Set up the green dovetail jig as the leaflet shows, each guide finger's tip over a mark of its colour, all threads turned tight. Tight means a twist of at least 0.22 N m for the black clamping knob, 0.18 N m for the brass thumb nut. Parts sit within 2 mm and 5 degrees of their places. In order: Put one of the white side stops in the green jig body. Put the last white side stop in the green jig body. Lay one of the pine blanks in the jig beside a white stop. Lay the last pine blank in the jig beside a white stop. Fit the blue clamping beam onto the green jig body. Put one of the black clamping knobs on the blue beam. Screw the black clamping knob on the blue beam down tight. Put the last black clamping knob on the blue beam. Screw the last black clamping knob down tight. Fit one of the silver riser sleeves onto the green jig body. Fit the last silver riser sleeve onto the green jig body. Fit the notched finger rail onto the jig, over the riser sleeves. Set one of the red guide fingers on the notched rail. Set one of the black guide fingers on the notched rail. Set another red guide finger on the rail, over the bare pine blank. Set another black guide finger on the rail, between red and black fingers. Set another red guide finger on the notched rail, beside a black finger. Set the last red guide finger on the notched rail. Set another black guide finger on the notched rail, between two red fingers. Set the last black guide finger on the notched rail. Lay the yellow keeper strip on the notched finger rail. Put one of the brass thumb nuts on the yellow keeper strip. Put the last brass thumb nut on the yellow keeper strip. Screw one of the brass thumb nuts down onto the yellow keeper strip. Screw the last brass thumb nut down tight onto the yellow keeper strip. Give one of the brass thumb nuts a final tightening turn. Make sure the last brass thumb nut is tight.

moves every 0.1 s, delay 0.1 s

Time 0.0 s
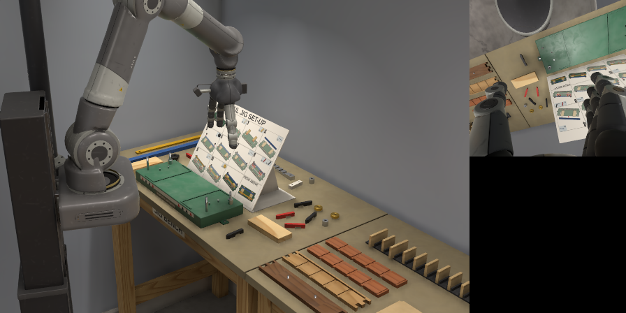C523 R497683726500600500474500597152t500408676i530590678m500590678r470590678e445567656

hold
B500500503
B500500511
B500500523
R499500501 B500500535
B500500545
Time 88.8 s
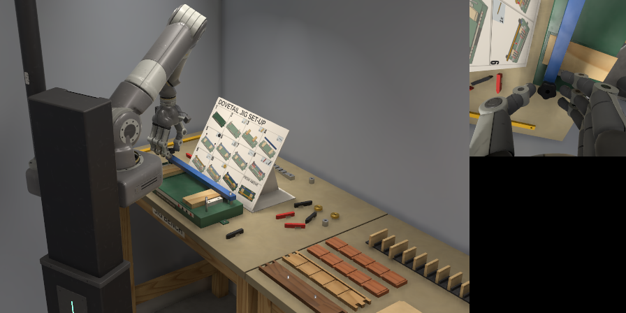C523 R442733808500600500437500423043t500465676i530531678m500532678r470532678e467602735

Rt500505500i500496500m500496500r500495500
Rt500505500i500498500m500501500r500495500
Rt500505498i500497499m500498499r500498499
Rt500514495i500494498m500492498r500494498
Rt500521492i500490497m500487497r500491497
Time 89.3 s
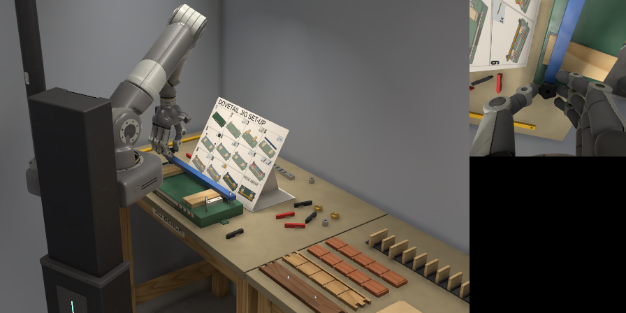C523 R443733808500600500437500423033t500471676i530523678m500527678r470525678e467602735

R499500499500513500500t500519493m500488497
R499499499500534500500i500494498m500486496r500494498
R498499498500547500500t500514496i500498500m500486497r500499500
R498499499500551499500t500512497i500501501m500489498r500501501
R498499499500552499500t500510497i500503501m500490498r500503501
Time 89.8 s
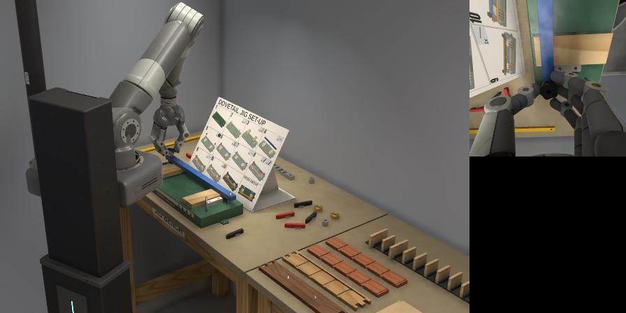C523 R443733808500600500410500457030t500474675i530514675m500527678r470516675e464601736

R498499499500553500500t500508498i500503501m500491498r500503501e487493502
R498500500500553500500t500506498i500504501m500492498r500504501
R498500500500553500500t500504498m500493498
R499499500500552500500t500503499i500503501m500494499r500503501
R499500500500552500500t500505499m500493499
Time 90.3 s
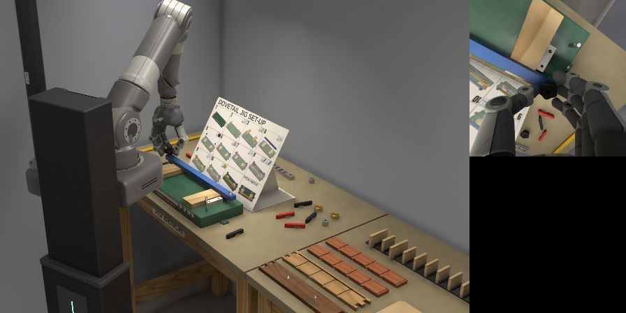C523 R443733808500600500416500554031t500473676i530518676m500527678r470520677e456597737

R500500500500552500500t500508498i500499500m500492498r500499500
R500500500500552499500m500491498
R500500500500552499500t500508498
R500500500500552500500
R500500500500552500500t500506498m500492498
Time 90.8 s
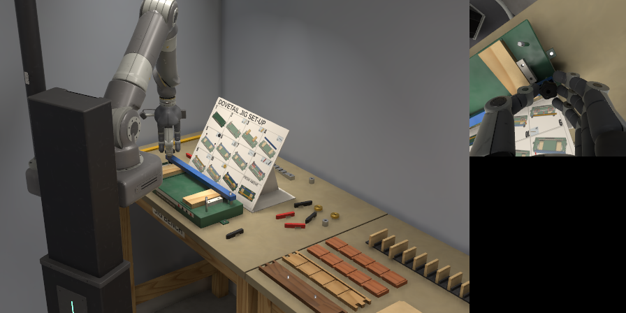C523 R442733808500600500501500600031t500473676i530518677m500527679r470521677e446594739

R500499500500552500500i500501500m500493498r500501500
R501499500500551500500t500504498
R501500500500552500500t500504499e485499503
R501500500500552500500m500492498
R501500499500552500500t500507498i500499500m500491498r500499500
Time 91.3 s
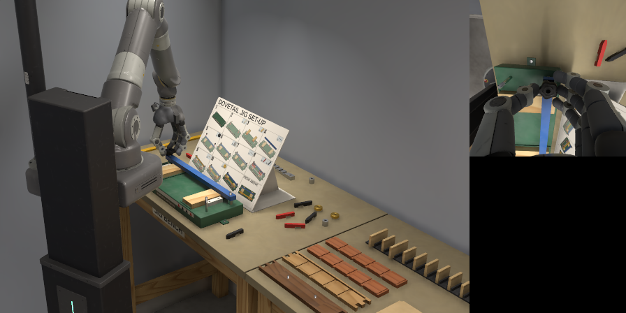C523 R442733808500600500585500553031t500472676i530519677m500527678r470521677e436592740

R500499499500552500500t500508498
R500499499500551500500
R500500499500551500500
R500500499500552500500t500506498m500493498
R500500499499552500500i500501500r500501500
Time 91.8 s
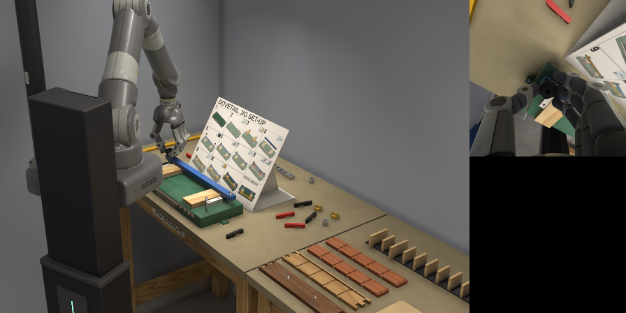C523 R442733809500600500590500456031t500473676i530518677m500527679r470520677e425593742

R500500498499552500500t500505498
R500500498500552500500t500505499
R500499499500552500500e480505502
R499499499500539500500t500507498m500492498
R499500499500518500500t500508498
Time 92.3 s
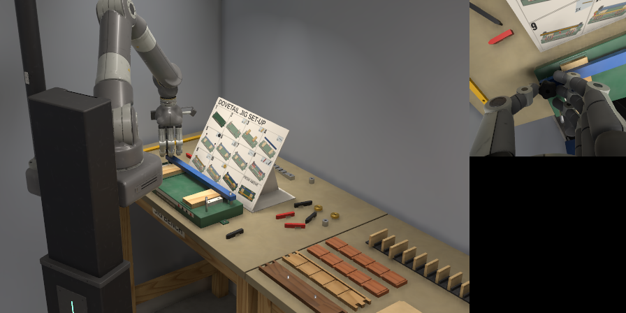C523 R443733808500600500510500401032t500472676i530519677m500526678r470521677e413595744

hold
Rm500493498
Rt500507498
Rt500503499m500496499
Rt500499500m500499500
Rt500498500i500502500m500501500r500502500
Rt500497500i500503500m500503500r500503500
R500500500t500497500i500505500m500504500r500505500
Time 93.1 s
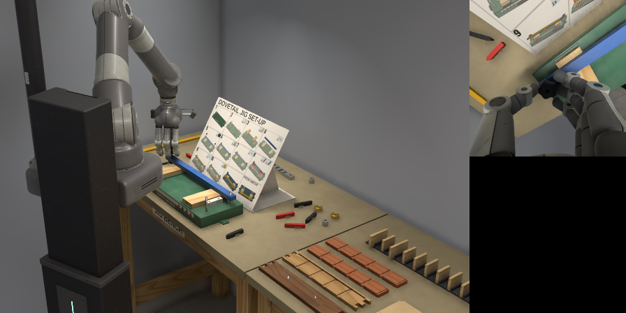C523 R442733808500600500494500400034t500470676i530519677m500527679r470522677e411596744

Rt500493500i500511501m500507500r500509501
Rt500495500i500511501m500505500r500508501
Rr500506501
Rt500500499i500504500m500501499
Ri500502500r500502500
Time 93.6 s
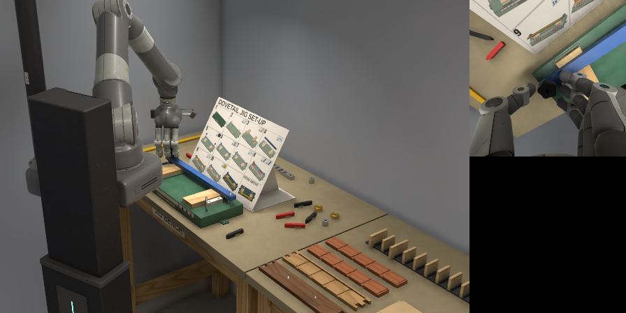C523 R442733808500600500494500400046t500464676i530531678m500534679r470531678e411596744

R500499500500488500500
R500498500500467500500
R501497500500452500500
R501498500500448500500
R500500500500448500500
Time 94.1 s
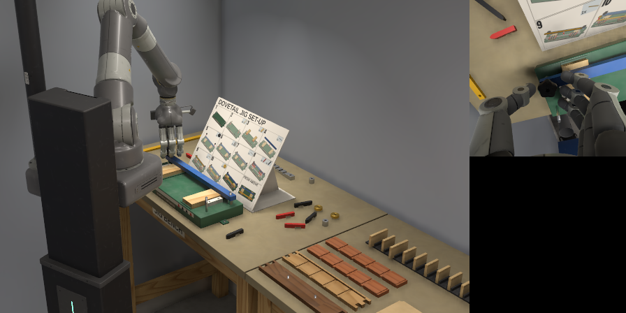C523 R442733808500600500538500407046t500465676i530533678m500534678r470533678e416594743

R500500499500448500500
R500500500500448500500e524496496
R500500500500449500500
R500499500500449500500
R500500500500449501500
